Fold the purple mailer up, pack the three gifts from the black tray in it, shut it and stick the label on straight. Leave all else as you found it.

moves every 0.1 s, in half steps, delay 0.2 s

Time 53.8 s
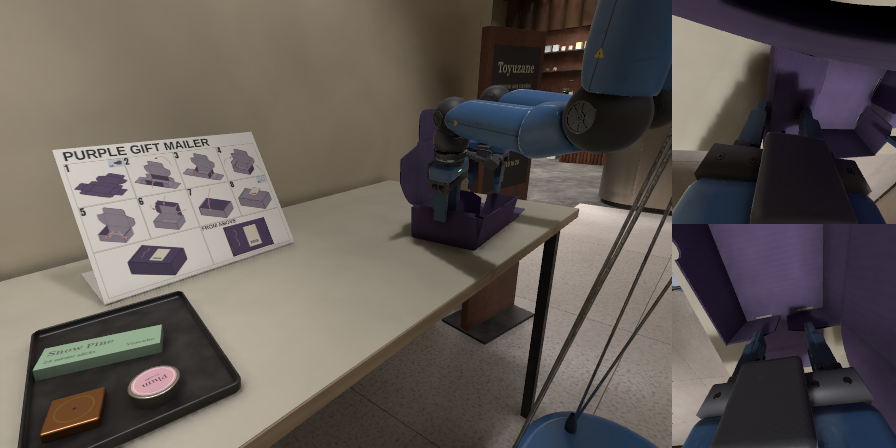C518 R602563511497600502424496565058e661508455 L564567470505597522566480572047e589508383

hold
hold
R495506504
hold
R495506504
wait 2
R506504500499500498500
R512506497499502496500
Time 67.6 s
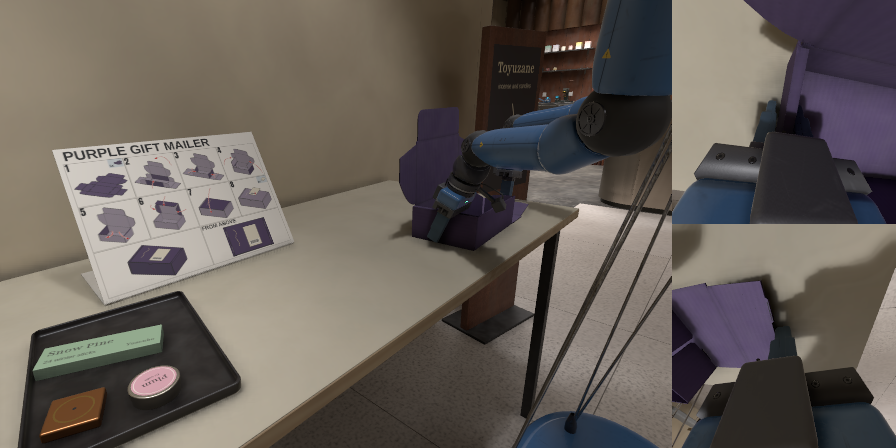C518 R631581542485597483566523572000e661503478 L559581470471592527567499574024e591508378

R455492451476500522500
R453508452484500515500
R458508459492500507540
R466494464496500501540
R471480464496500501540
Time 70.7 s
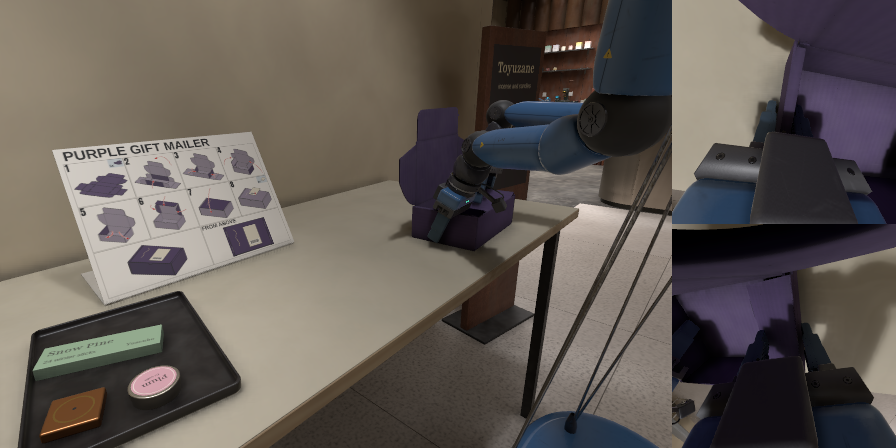C518 R599571509481598494564517575049e664508454 L559581470471592527567499574024e591508378

R502532510520504496500
R503534512518502497478
R506528515513500499500
R510522515504500500473
R506516510
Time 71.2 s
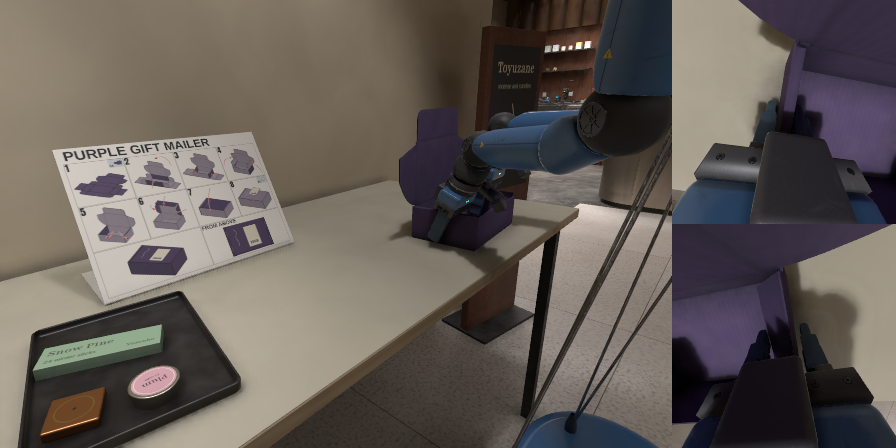C518 R599579510485598511566501575038e666508450 L559581470471592527567499574024e591508378

R501512504499500498500
R501512504499500498494
hold
hold
hold
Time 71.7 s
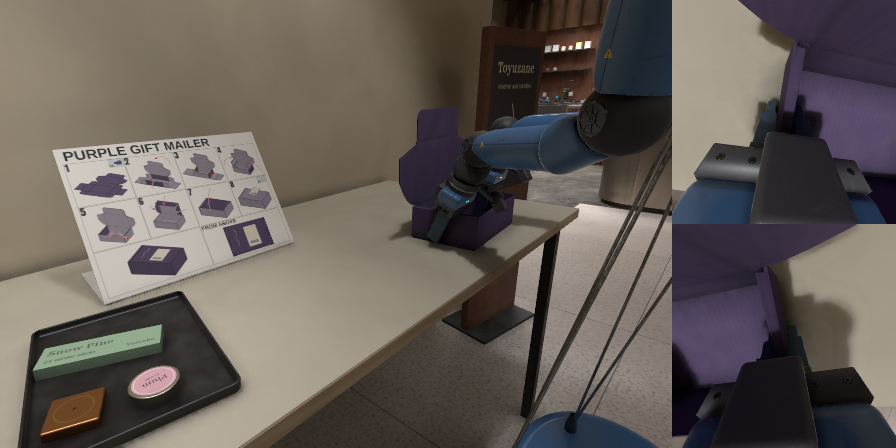C518 R601580512484598514567500575014e666508450 L559581470471592527567499574024e591508378

R497512503510500509500
R493512505521500520505
R491512506522500524500
R490514506519500521500
R490518508516500518500
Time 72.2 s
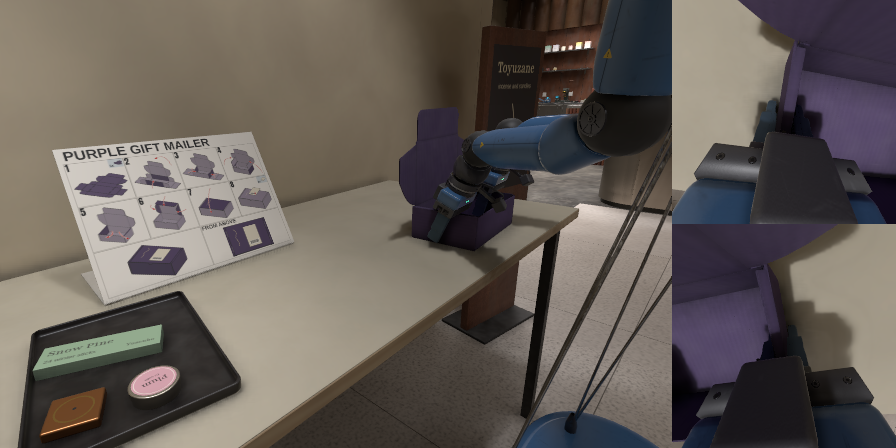C518 R600580513478595520567500575014e670508447 L559581470471592527567500574024e591508378

R488520509515500516500
R490524506514500514500
R491526506511500513490
hold
R494528502508500510511
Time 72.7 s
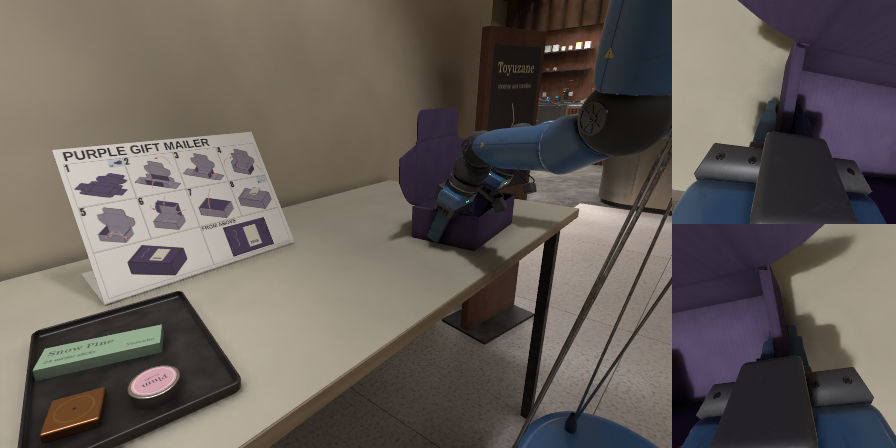C518 R599580514468590529567500574014e673508444 L559581470471592527567499574024e591508378

R494528502
R494528502
hold
R496528501504500505500
R501526497499500496500
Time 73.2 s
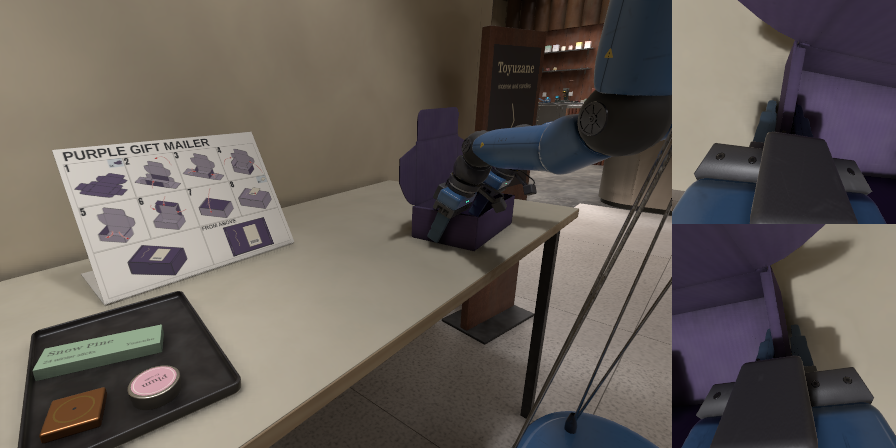C518 R598580514466589530567500575025e674508443 L559581470471592527567499574024e591508378

R505522496493500492500
R503518497496502495500
hold
hold
R498502501 L497504499501498502503
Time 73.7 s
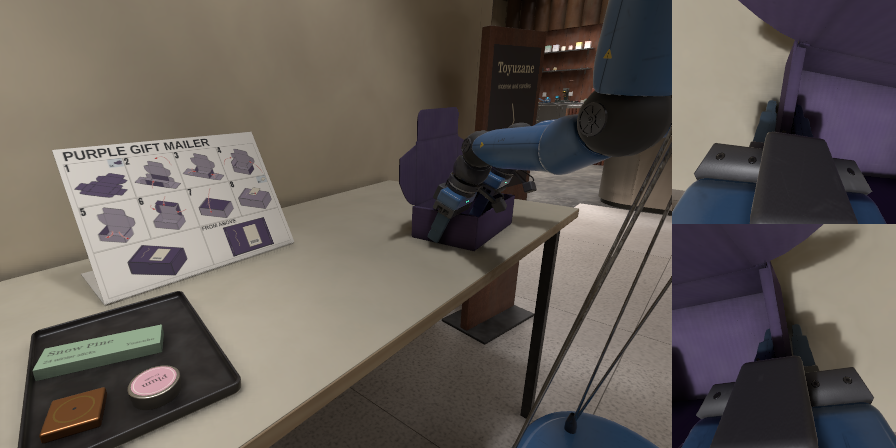C518 R599581513471592526566500575025e672509445 L559581470471592527567500574024e591508378

R498486501 L499492496
R498452501 L499470496
R498418501 L501448497
R501400497 L501428497
R506400500 L501418497
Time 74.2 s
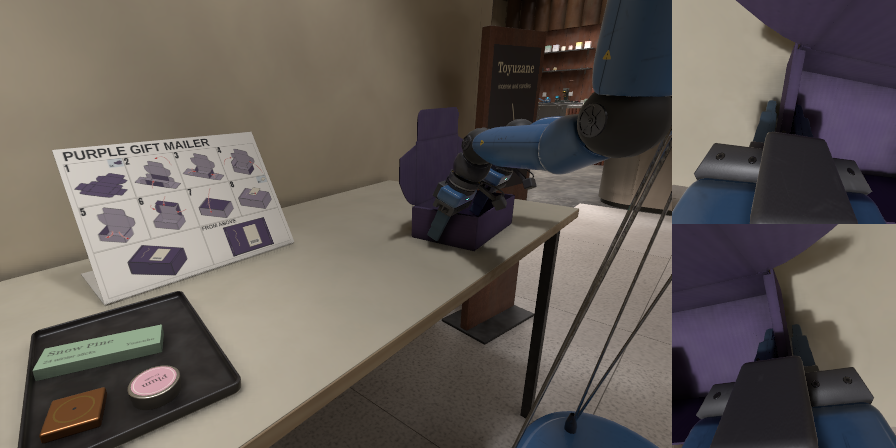C518 R599576514471592527567500574025e674509443 L559578469471592527567500574024e592509376

R532418515504508505500 L500416500
R556442527510514509500 L499422503
R542470520507510508500 L499452503
hold
hold
